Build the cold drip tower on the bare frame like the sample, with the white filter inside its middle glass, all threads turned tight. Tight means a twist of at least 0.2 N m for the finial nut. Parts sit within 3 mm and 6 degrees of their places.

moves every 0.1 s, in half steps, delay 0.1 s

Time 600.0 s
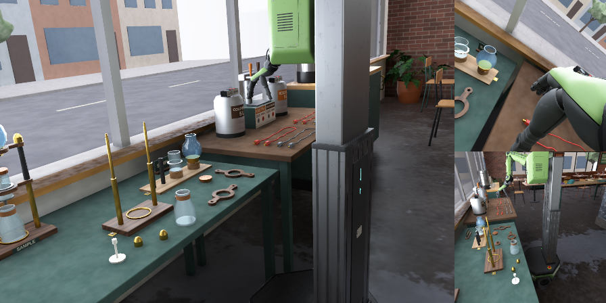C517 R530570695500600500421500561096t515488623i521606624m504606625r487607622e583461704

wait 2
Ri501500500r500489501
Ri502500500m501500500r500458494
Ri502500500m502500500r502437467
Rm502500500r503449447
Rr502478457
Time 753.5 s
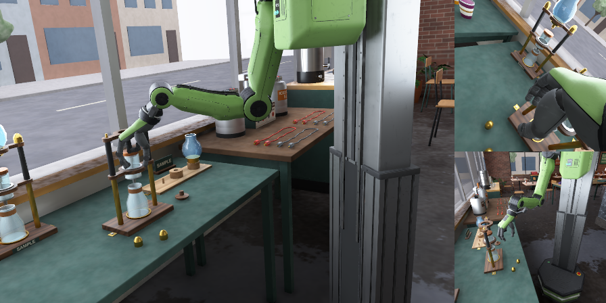C517 R423591527503600496401503512044t515517624i524576626m506576625r490540566e516553546

R525594461501478501500
R526592459501478501500
R525586461503480503500
R521578462502480504500
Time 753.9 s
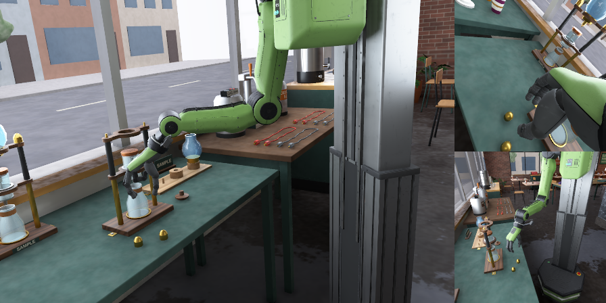C517 R429614517503600498400502493046t515516624i524577625m506577626r490540566e523555538

R520566466502484504500
R516552474503488503500
R512538481501490501500
R508524488501494501500
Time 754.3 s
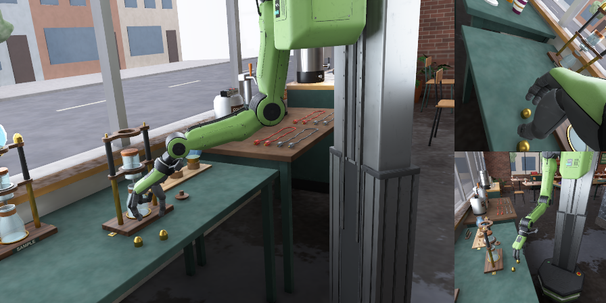C517 R433626511501600500401501483046t515516624i524577625m506577626r490540566e524555534

R504512493
hold
hold
hold
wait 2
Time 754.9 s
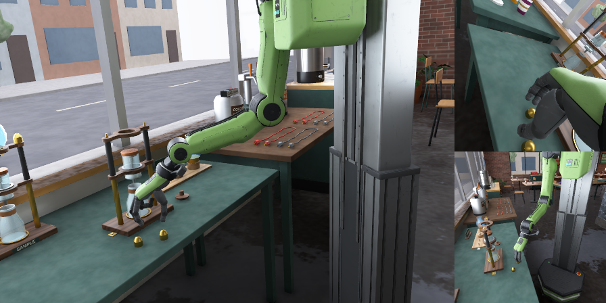C517 R433627510500600500402500482046t515516624i524577625m506577626r490540566e524555533

R499498501
hold
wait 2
B500500495
B500500481
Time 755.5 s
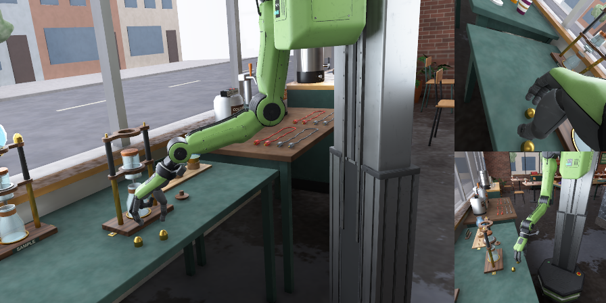C517 R433627511500600500402500482046t515516624i524577625m506577626r490540566e524555533

B500500465
R501500501 B500500459
B500500466
B500500482
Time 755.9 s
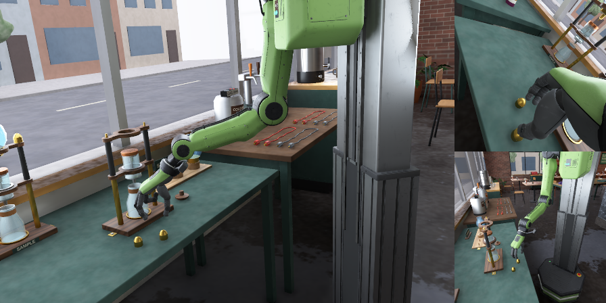C517 R435627522500600500400500490046t515516624i524577625m506577626r490540566e527555536

hold
hold
hold
hold
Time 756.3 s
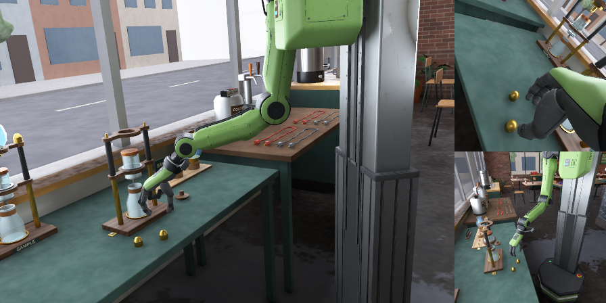C517 R436627526500600500400500494046t515516624i524577625m506577626r490540566e529555537

hold
R503512503
R504526504
R505534507500502500500
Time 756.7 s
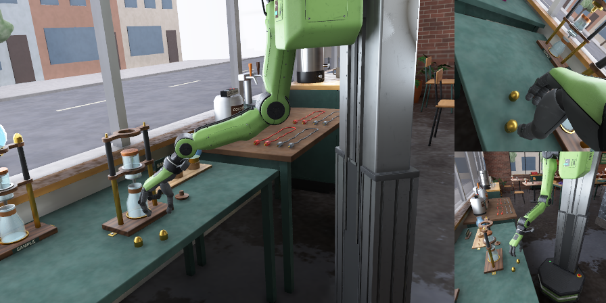C517 R436629526500600500400500493046t515516624i524577625m506577626r490540566e528555537

R506538508
R504532504
R501520501
R500508500
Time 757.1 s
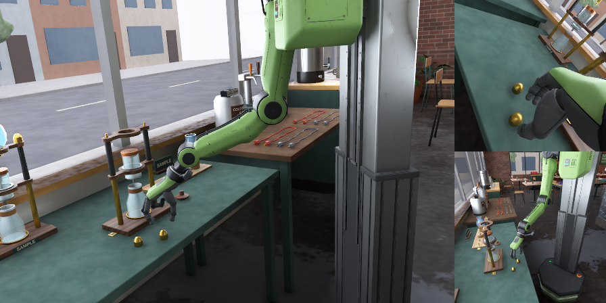C517 R437636527500600500400500494046t515516624i524577625m506577626r490540566e526555538

hold
R500500500
hold
R500502500
R500508500
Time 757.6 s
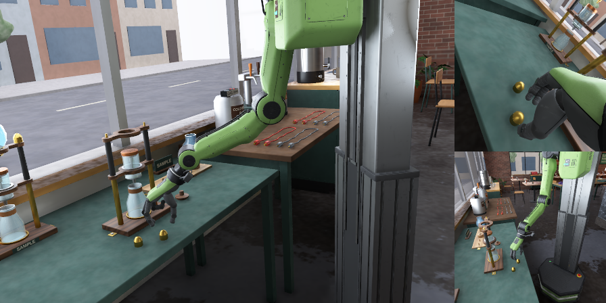C517 R437637527500600500400500494046t515516624i524577625m506577626r490540566e525555538

R499516499
R499524499
R500530500
R500532500
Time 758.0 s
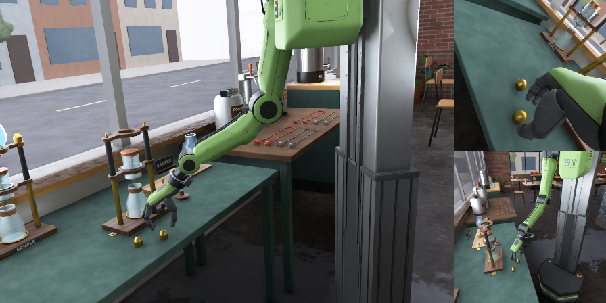C517 R437641527500600500400500494046t515516624i524577625m506577626r490540566e523555537

R500530500500500503500
R501524499
R500518500500500500500
R500514500
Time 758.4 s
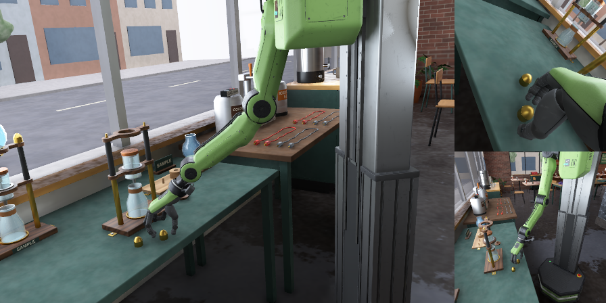C517 R437647527499600500400499494046t515516624i524577625m506577626r490540566e517553536

R500510500
R500506500
R500502500
hold
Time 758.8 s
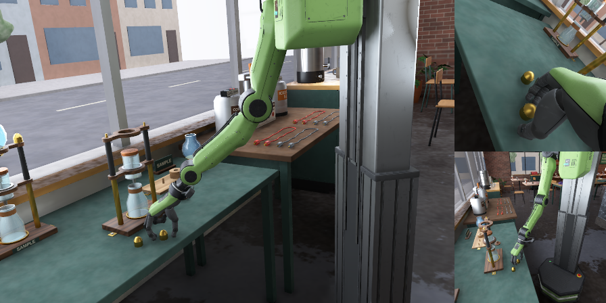C517 R437649527500600500400500494046t515516624i524577625m506577626r490540566e516553536

Rt500504500i500496500m500495500
Rt500505500i500495500
Rt500505500i500495500m500494500
Rt500504500i500495500m500494500
Rt500504500i500496500m500494500
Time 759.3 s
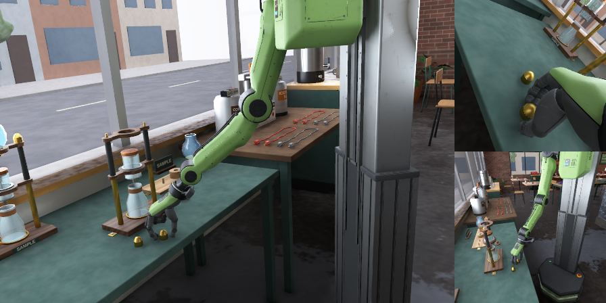C517 R437649527500600500400500494036t515521624i524572625m506572626r490540566e516553536

Rt500504500i500496500m500494500
Rt500505500i500496500m500494500
Rt500505500i500496500m500494500
Rt500505500i500495500m500494500
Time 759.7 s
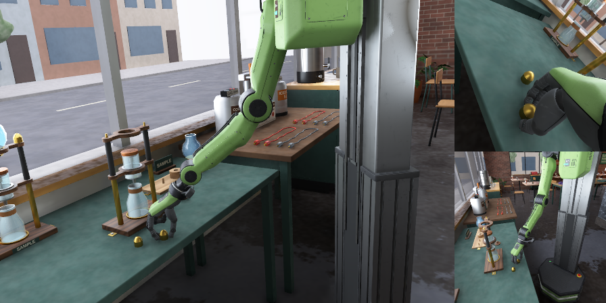C517 R437649527500600500400500494026t515525625i524567625m506564626r490540566e516553536

Rt500502500i500495500m500499499
Rt500500499i500495500
Rt500503499i499500500m500497499
Rt500509498i499498499m500494499r500500499
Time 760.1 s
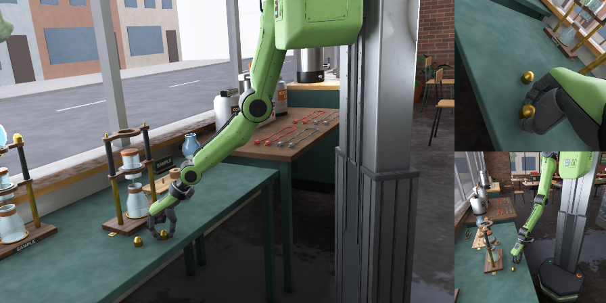C517 R437649527500600500400500494022t515525624i524562626m506562625r490540566e516553536

Rt501514497i499496498m500493498r500500497
Rt501515496i499495498
Rm500493497r500500497
Ri499495499r500500497
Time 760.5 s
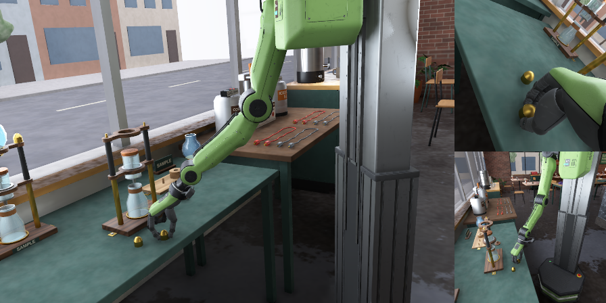C517 R437649527500600500400500494020t516528624i523563625m506561626r490540563e516553536

Ri499494499
Rt500514497r500500497
Ri499494498
R500494500t501515496m499492497r500501497
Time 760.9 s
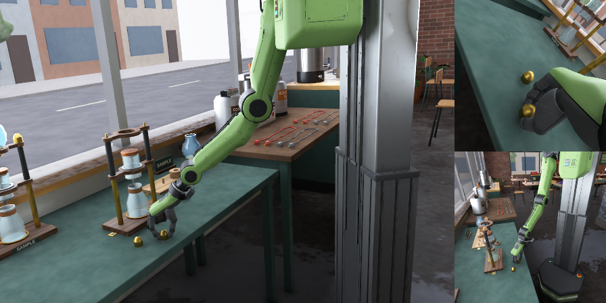C517 R437649527500600500400500494020t515527624i523562625m507561626r490541560e516553536

R500488500r500501497
R500480500
R500474500
R500466500i499493498r500501499
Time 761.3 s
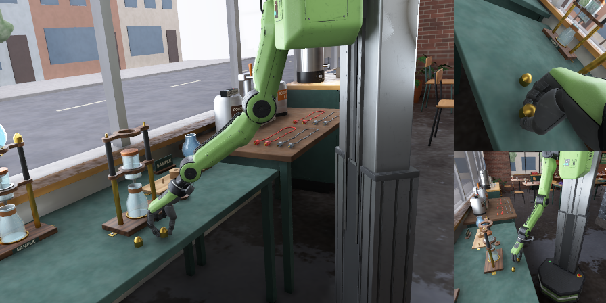C517 R437646527500600500400500494019t515528624i523563625m506561626r490542557e518553537

R499460501
R494448503
R490434505500502500500
R482418508500504500500
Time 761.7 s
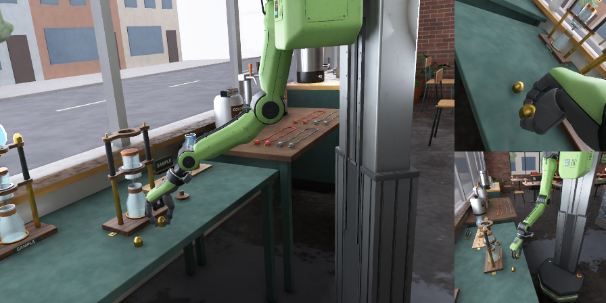C517 R436636528500600500400500495019t515528624i523563625m506561626r490542556e525555538

R475408510500506500500
R469406510500506500500
R465404509500506500500
R464404508500506500500
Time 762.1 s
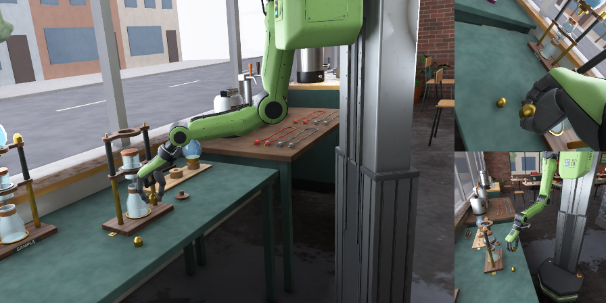C517 R429613530499600500400499499019t515528624i523563625m506561626r490542556e526555540

R465406506499506499500
R465406506499506499500
R465404506500506500500
R465404509500506500500
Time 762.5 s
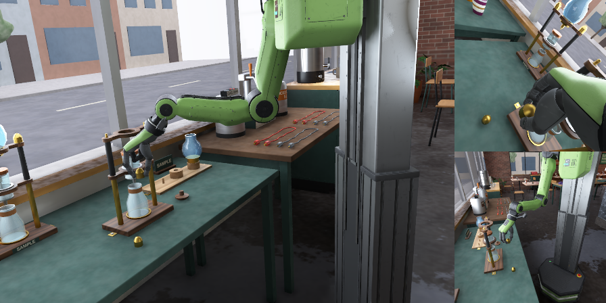C517 R422592532500600499400500504019t515528624i523563625m506561626r490542556e518553542

R464404510500508500500
R464408513500508500500
R460410518500510500500
R453414525500512500500
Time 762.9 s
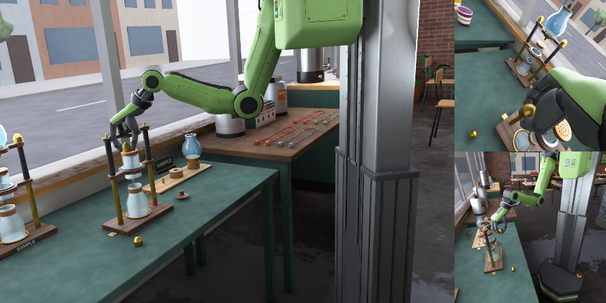C517 R415574534500600499400500509019t515528624i523563625m506561626r490542556e510550543

R446422532500514500500
R443442540501514499500
R443460545503514500500
R452484541501512501500
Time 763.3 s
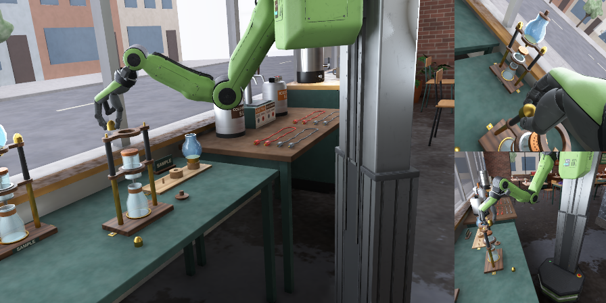C517 R401559543500600500402500521019t515528624i523563625m506561626r490542556e492540547

R465504533501510501500t500514496r500501499
R481518521
R495520509
R500512500
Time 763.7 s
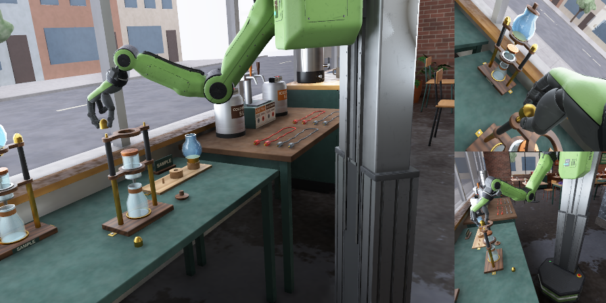C517 R396561548500600500403500525019t515528624i523563625m506561626r490543555e489538549

R501504499
hold
R501500499500500500500
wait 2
R501506501
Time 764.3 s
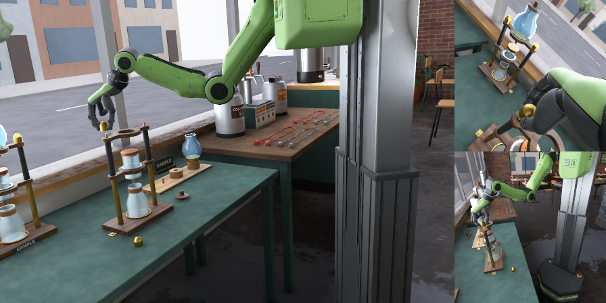C517 R397562548500600500403500525019t515528624i523563625m506561626r490543555e490538549

R501514501501498501500
R501516501
R501516499
R501514499
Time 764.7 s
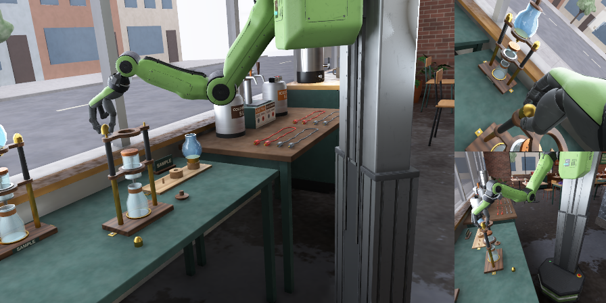C517 R397565548499600500403499524019t515528624i523563625m506561626r490543555e491539549

R500514500
hold
R500502500
hold
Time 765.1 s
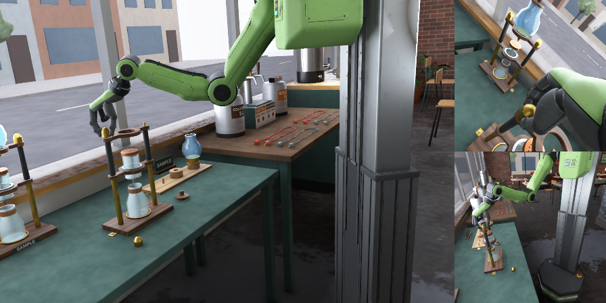C517 R397567548499600500403499524019t515527624i523562625m506561626r490543555e491540549

R500502500500500500500
Rt501512498i500495499m500495498
Rt500504499i500498499m500498499
Rt500499500i500501500m500501500
Rt500498500i499502500m500502500
Rt500497500i499503500m500503500
Rt500496500i500504500m500504500
Rt500494500i500507500m500509500r500498504
Rt500498500r500497506
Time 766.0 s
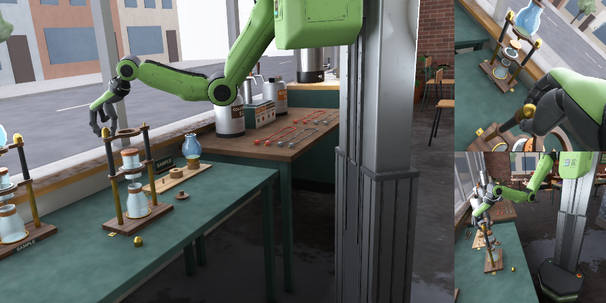C517 R397567548499600500403499524028t515523625i523566625m506566626r490543555e492540549

Ri500504500r500498507
Rr500499506
Rr500500505
R499496499504494493500
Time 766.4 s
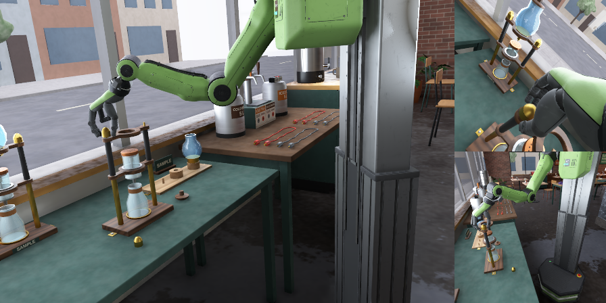C517 R397567548499600500403499524036t515521625i523571625m506572626r490541563e492540549

R497492497509486484500
R494492495511478473500
R494494495514472461500
R493494496512468454500
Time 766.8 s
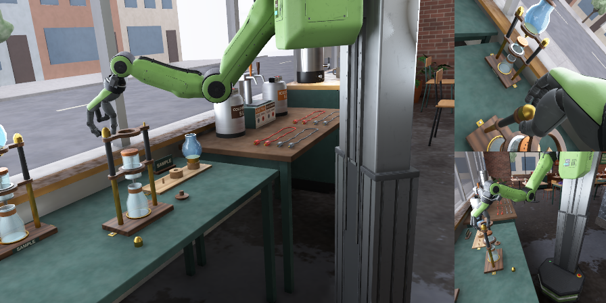C517 R397566548511599506402510515036t515521625i523572625m506572626r490541566e486536547

R493494496509466454500
R494494495505466459500
R496496496502468462500
R497500497498472469500
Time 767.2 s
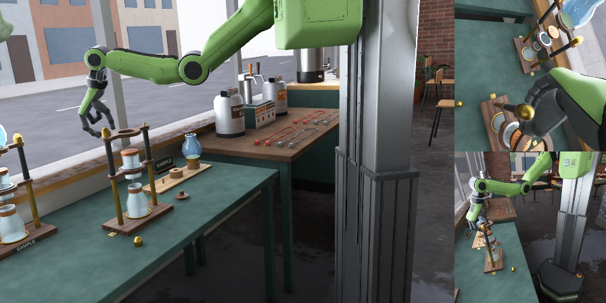C517 R396565547542588521411545489036t515521625i523572625m506572626r490541566e468515543

R497504497499476477500
R500504497498486487500
R500502497t500502500i500499500m500497500
Rt500506500i500496500m500494500
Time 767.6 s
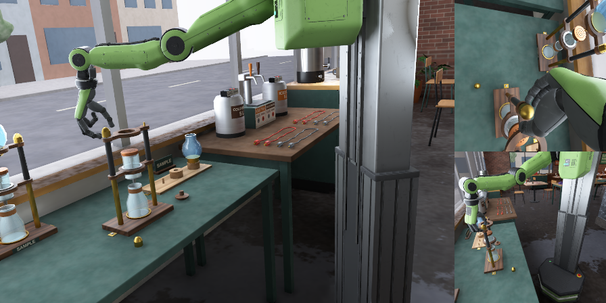C517 R396565547551582526421557477036t515521625i523572625m506572626r490541566e462504541

R500500500500500500500
Rt500505500i500496500
Rt500505500i500496500m500499499
Rt500505500i500496500
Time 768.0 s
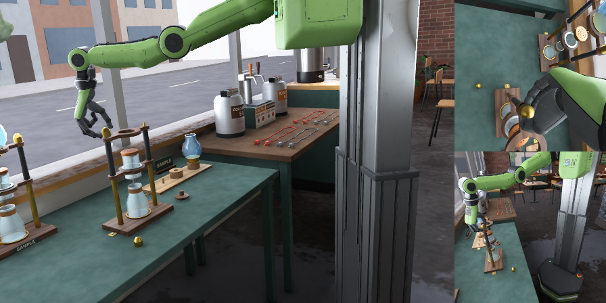C517 R396565547552582526422557476026t515527625i523567625m506569626r490541566e461503541

Rt500502499i501500500m500497499
Rt501512496i500495498m500492497r500500499
Rt502519493i499490497m500488496r500500497
R500500503499516501500t502520493
R500500506499540504500m500487496r500500497
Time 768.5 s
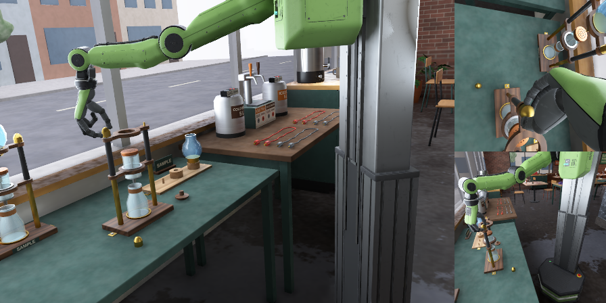C517 R396565547552582526421557478022t515529624i524565625m506568625r490541564e461503541

R500500508497570506500t503522492i498492497m500486495r500500497
R502502513497596506500t503524492i498491497
R505502512499610507500t503524491i498491497m499485494r500500497
R508502512499612507500t504527490i498490497m499484494
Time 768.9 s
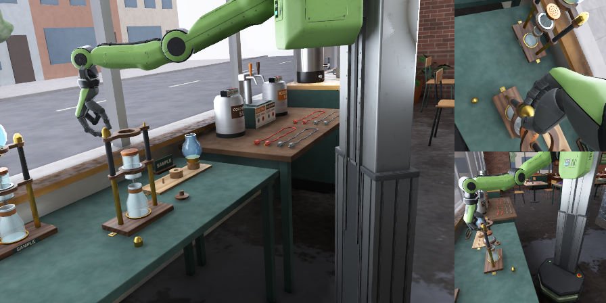C517 R396565547554584499417553516021t515530624i523564624m507568626r490541561e463506544

R509504511499610507500r500501497
R512504508499610507500t504526490i499490497r500501497
R513504506499610507500
R513504504499608504500r500501498
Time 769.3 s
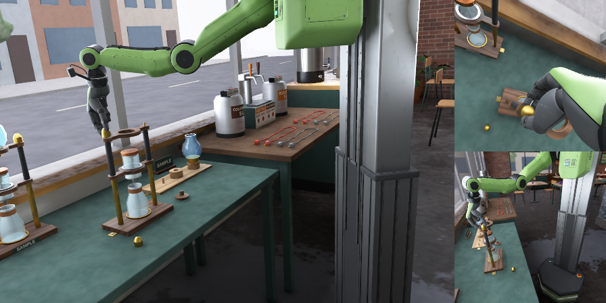C517 R396565548529587460454549574020t515531624i523564624m506568626r490542557e468515547

R513504501499608507500
R513504498499606510500
R512504495498606511500
R511506494498604511500
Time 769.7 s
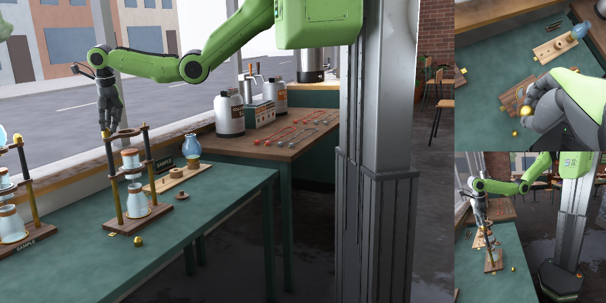C517 R397565549486587453518549585020t516531624i524563624m506567626r490543556e473523547

R511506491496604513500
R508504488496604513500
R505504488496588510500
R502504491496568507500
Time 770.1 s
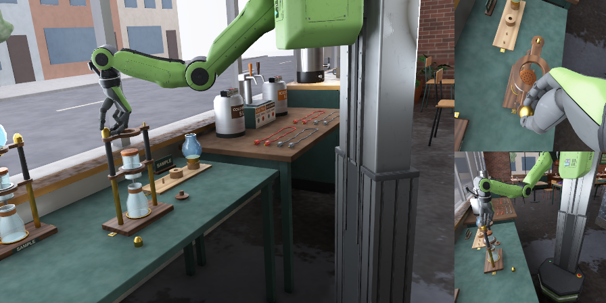C517 R399564548446583483572555543019t516530624i523561624m506567625r490543556e477527544

R500504494497540506500t502527490i499494498r500501500
R498504496
R497504497499502501500
hold
